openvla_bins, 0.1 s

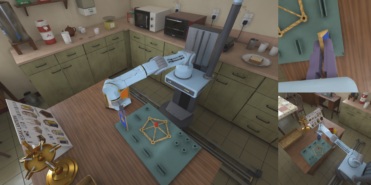R -98 144 828, 34 89 30, -78 45 -44, 4. Base. Camera 843, -3 -73 -69

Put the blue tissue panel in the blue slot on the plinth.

128 121 122 128 128 128 4 128 128 128
